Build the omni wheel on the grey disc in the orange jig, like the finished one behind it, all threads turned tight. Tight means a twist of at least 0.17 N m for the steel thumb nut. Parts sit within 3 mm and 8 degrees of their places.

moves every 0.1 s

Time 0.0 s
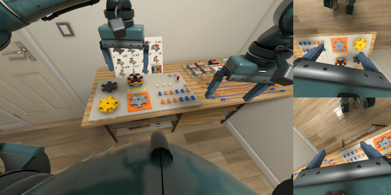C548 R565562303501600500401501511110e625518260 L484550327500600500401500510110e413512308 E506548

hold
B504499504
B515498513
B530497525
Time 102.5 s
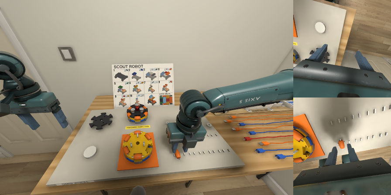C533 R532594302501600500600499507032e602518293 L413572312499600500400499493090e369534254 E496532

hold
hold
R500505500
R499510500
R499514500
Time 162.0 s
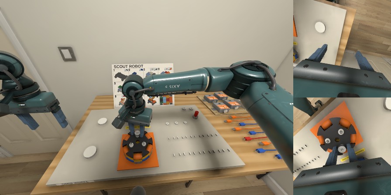C533 R491589317501600501401501516030e565527312 L413572312499600500400499492090e368535254 E496532

R500500500500443500500e501505501
R500500500500443500500
R501500500500443500500
R501500500500447500500
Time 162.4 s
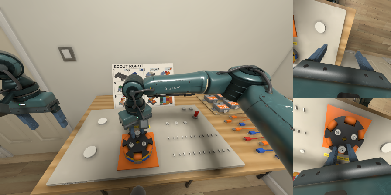C533 R491589317501600500423501436030e565530313 L413572312499600500400499492090e368535254 E496532

R500500500500454500500
R500500500500467500500
R500500500500483500485
R500500500500504500500e500495499
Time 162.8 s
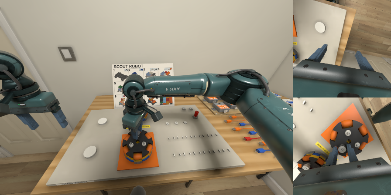C533 R491589317501600500464501407026e565532313 L413572312499600500400499492090e368535254 E496532

R500500500500524500500
R500500500500541500500
R499500500500552500500
R499500500500556500500
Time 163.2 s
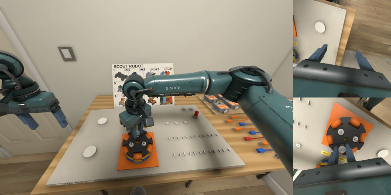C533 R491588317501600500421501439022e565530312 L413572312499600500400499492090e368535254 E496532

R499500500500558500490
R500500500500558500500e499490498
R500501500500558500500
R500501500500558500500
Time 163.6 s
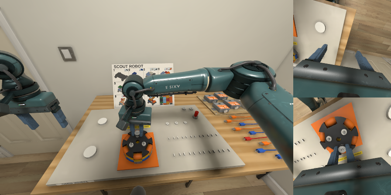C533 R491589317501600501402501521022e565526312 L413572312499600500400499492090e369535254 E496532

R500501500500558500500
R500501501500557500500
R500501501500557500500e498489497
R500501501500558500500
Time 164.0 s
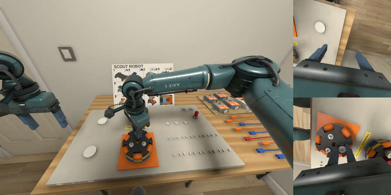C533 R491589317501600501453500588022e564523311 L413572312499600500400499492090e368535254 E496532

R500501501500558500500
R500501500500558500500
R501501500500558500500
R501501500500557500500e497487496
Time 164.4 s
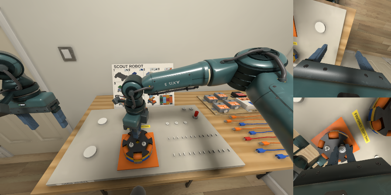C533 R491589317501600501527499596022e563518310 L413572312499600500400499492090e368535254 E496532

R501501500500557500500
R501501500500558500500
R501501500500558500500
R501501500500557500500e495486494
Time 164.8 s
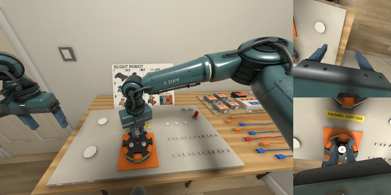C533 R491589317501600500595499532022e562513308 L413572312499600500400499492090e368535254 E496532

R501501500500557500500
R501501499500558500500
R500501499500557500500
R500501499500552500500
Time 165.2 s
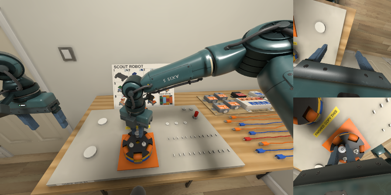C533 R491589317501600500586499449022e559507305 L413572312499600500400499492090e368535254 E496532

R500501499500545500500
R500501499500533500500e494489493
R500501499500520500500
R500501500500509500500
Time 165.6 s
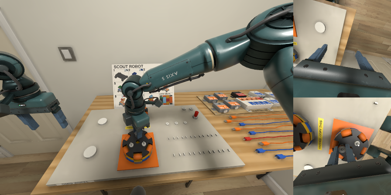C533 R492589317501600500549500413022e557503302 L413572312499600500400499492090e368535254 E496532

hold
hold
R500501500500486500510
R500501500500472500508
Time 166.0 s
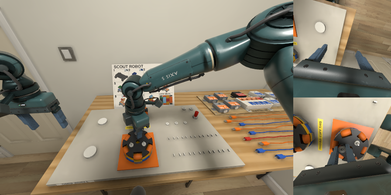C533 R492589317501600500554499416026e557503302 L413572312499600500400499492090e368535254 E496532

R500500500500458500500
R500499500500447500500
R499500501500443500500
R499500501500443500500
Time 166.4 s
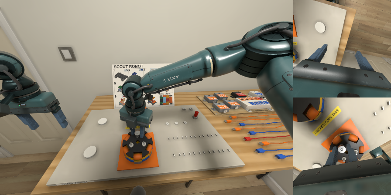C533 R491589317502600500596499473030e560509306 L413572312499600500400499492090e368535254 E496532

R500500500500443500500
R500500500500442500500e504511505
R500500500500442500500
R499500500500443500500
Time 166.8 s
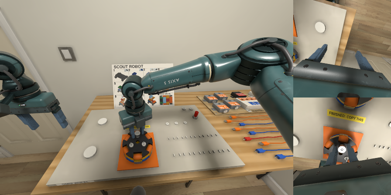C533 R491589317502600501583498556030e562515308 L413572312499600500400499492090e368535254 E496532

R500500500500443500500
R500500500500443500500
R500500500500442500500e502509503
R499500500500442500500
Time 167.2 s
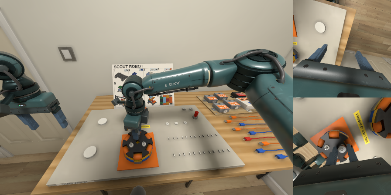C533 R491589317502600501522499598030e563520310 L413572312499600500400499492090e368535254 E496532

R500500500500442500500
R500500500499443500500
R500500499500443500500
R500500500500443500500e501505501
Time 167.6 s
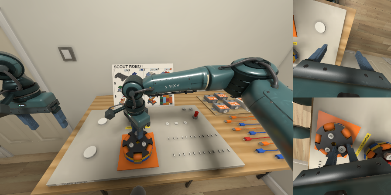C533 R491589317501600501431500573030e564525311 L413572312499600500400499492090e368535254 E496532

R500500500500442500500
R500500500500442500500
R500500499500443500500
R500500499500443500500
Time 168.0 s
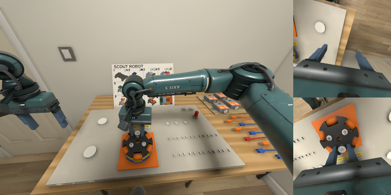C533 R491589317501600500400501495030e565528312 L413572312499600500400499492090e368535254 E496532

R501500500500442500500
R501500500500443500500e500505501
R500500500500448500500
R500500500500454500500
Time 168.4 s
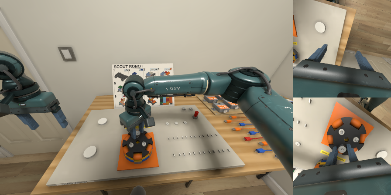C533 R491589317501600500437501422030e565531313 L413572312499600500400499492090e368535254 E496532

R500500500500467500500
R500500500500483500470
R500500500500503499500
R500500500500522499500
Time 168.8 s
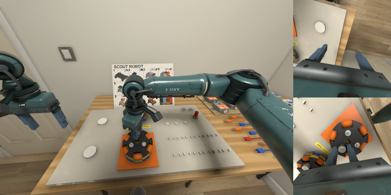C533 R491589317501600500460501408030e565532313 L413572312499600500400499492090e368535254 E496532

R500500500500539500500
R500500500501550500500e501491498
R500500500500554500500
R499500500500555500500
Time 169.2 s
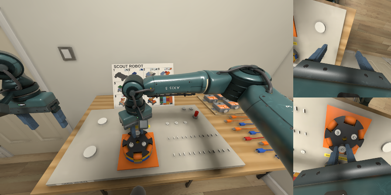C533 R491589317501600500411501455022e565529312 L413572312499600500400499492090e369535254 E496532

R499500500500556500500
R499500500500556500500
R500500500500556500500e499490498
R500500500500555500500
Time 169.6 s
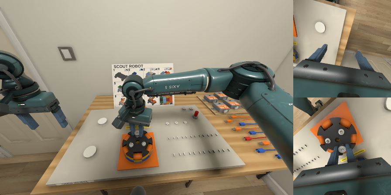C533 R491589317501600500407501536022e564526312 L413572312499600500400499492090e368535254 E496532

R500500500500555500500
R500500500500556500500
R500500501500556500500
R500500501500556500500e498489497
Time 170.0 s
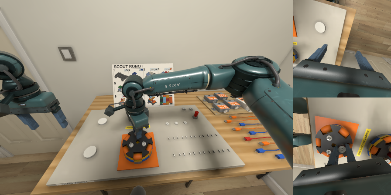C533 R491589317501600500464500593022e564523311 L413572312499600500400499492090e368535254 E496532

R500500501500556500500
R500500500500555500500
R500500500500555499500
R500500500500556499500e496486495
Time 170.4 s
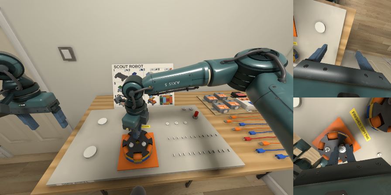C533 R491589317501600500545499589022e563519310 L413572312499600500400499492090e368535254 E496532

R501500500500555500500
R501500500500555500500
R501500500500556500500
R501500500500556499500
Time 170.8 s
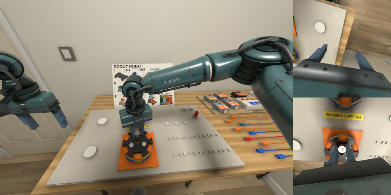C533 R491589317501600500596499527022e562513308 L413572312499600500400499492090e368535254 E496532

R501500500500556499500
R501500501501555500500
R501500500500547500500e494485493
R501500500500537499500
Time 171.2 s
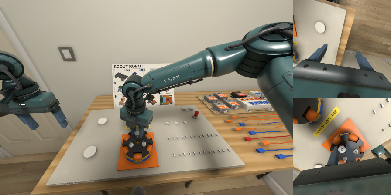C533 R491589317501600500588499452023e560508305 L413572312499600500400499492090e368535254 E496532

R501500500500529499500
R501500499500523500500
R501500500500520500500
R500500499500519500500
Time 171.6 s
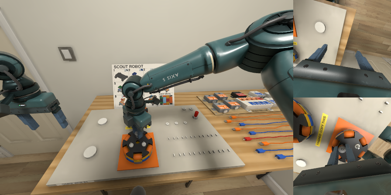C533 R492589317501600500564500423022e558505303 L413572312499600500400499492090e368535254 E496532

R500500499500517500500
R500500500500514500500
R501500500499508500500
hold
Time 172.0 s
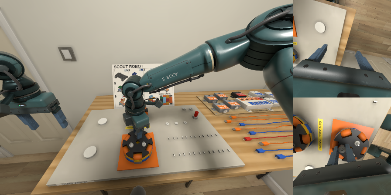C533 R492589317501600500549500413022e557503302 L413572312499600500400499492090e368535254 E496532

hold
R500500499500501499510
hold
R500500500
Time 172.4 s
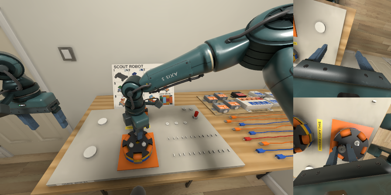C533 R492589317502600500548499412032e557503302 L413572312499600500400499492090e368535254 E496532

hold
R501497500500499500500
R501490500500498500500
R510488507500493500508
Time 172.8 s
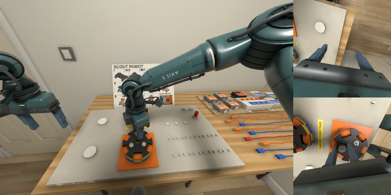C533 R492588317502600500548499413032e558502302 L413572312499600500400499492090e368535254 E496532

R524492517500484501500
R535498526500476501500
R541502530500472500500
R544505532500470500500
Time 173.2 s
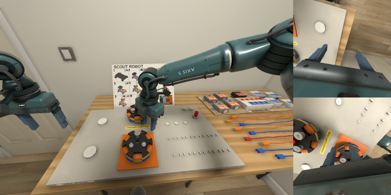C533 R506586327501600500574499433040e571507303 L413572312499600500400499492090e368535254 E496532

R545506532500469500500
R545506532501469500500
R544506532501470500500
R544506532501470499500
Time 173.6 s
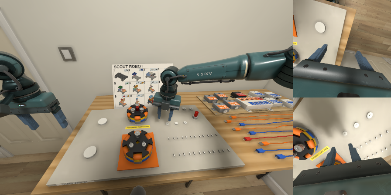C533 R525588340500600500596500472040e586515302 L413572312499600500400499492090e368535254 E496532

R544505532500469499500
R544505531500469500500e516512496
R544506531500469500500
R544506532501470500500
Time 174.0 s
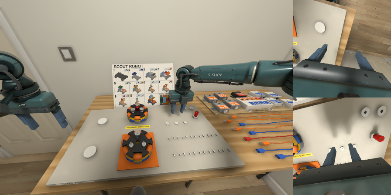C533 R545590354500600499598500518040e594521300 L413572312499600500400499492090e368535254 E496532

R544506532501470500500
R544506531500470499500
R542506530500470499500
R536505526501474500500
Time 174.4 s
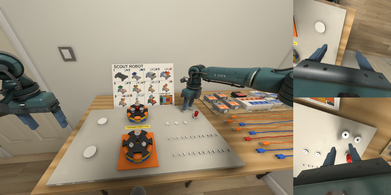C533 R564593367501600499581500559040e596528301 L413572312499600500400499492090e368535254 E496532

R527504520501480500500
R518502513500486499500
R510501508500492499500
R505501504501496500500
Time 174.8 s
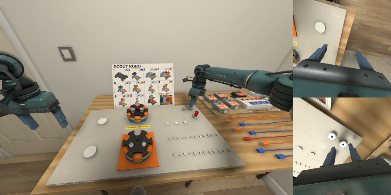C533 R573594373501600499566500575040e594531303 L413572312499600500400499492090e369535254 E496532

hold
R501500500500500500500
hold
hold
hold
